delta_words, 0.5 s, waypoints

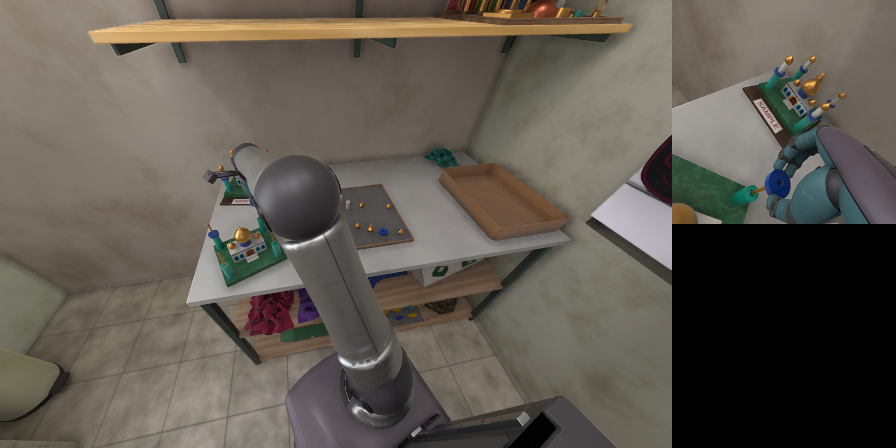R -274 481 593, 0 100 0, -44 0 90, 25, tips 15 27 124, 24 67 125, 7 67 125, -10 43 56, -22 41 51. Base. Camera 1466, 0 71 71, 100 0 0

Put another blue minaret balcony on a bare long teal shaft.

R left 2 down 2 tipaway 1 tipright 1 close 14t501517495i499493498m500491497r500500500l500500500 B500500500
